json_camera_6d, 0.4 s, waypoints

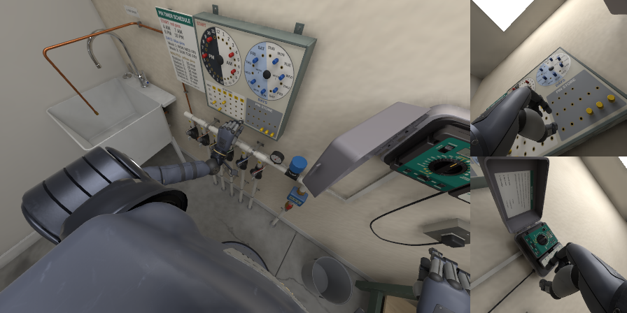R 447 234 364, 65 -38 66, -5 -89 -46, 11, tips 15 28 125, 16 64 125, 6 44 75, -10 40 66, -21 39 60. L 28 -136 688, 60 -66 46, 1 57 82, 10, tips 15 -29 125, 15 -65 126, 6 -43 74, -10 -40 66, -21 -39 60. Base. Head 36 55. Camera 1517, 0 -57 -82
{"right": {"position": [0.447, 0.234, 0.364], "rotation": [-0.756, -0.265, 0.599, -0.052, -0.888, -0.458], "gripper": 0.011, "thumb": [0.015, 0.028, 0.125], "index": [0.016, 0.064, 0.125], "middle": [0.006, 0.044, 0.075], "ring": [-0.010, 0.040, 0.066], "little": [-0.021, 0.039, 0.060]}, "left": {"position": [0.028, -0.136, 0.688], "rotation": [0.801, 0.488, -0.347, 0.005, 0.574, 0.819], "gripper": 0.010, "thumb": [0.015, -0.029, 0.125], "index": [0.015, -0.065, 0.126], "middle": [0.006, -0.043, 0.074], "ring": [-0.010, -0.040, 0.066], "little": [-0.021, -0.039, 0.060]}, "base": [0.000, 0.000, 0.000], "head": [0.627, 0.961]}

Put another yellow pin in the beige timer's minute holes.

{"right": {"position": [0.448, 0.233, 0.365], "rotation": [-0.756, -0.264, 0.599, -0.051, -0.888, -0.457], "gripper": 0.010, "thumb": [0.015, 0.029, 0.123], "index": [0.015, 0.065, 0.125], "middle": [0.006, 0.043, 0.074], "ring": [-0.010, 0.040, 0.066], "little": [-0.021, 0.039, 0.060]}, "left": {"position": [0.086, -0.097, 0.681], "rotation": [0.803, 0.490, -0.339, 0.001, 0.568, 0.823], "gripper": 0.010, "thumb": [0.015, -0.029, 0.125], "index": [0.015, -0.065, 0.126], "middle": [0.007, -0.043, 0.073], "ring": [-0.010, -0.041, 0.065], "little": [-0.021, -0.039, 0.059]}, "base": [0.000, 0.000, -0.001], "head": [0.627, 0.960]}
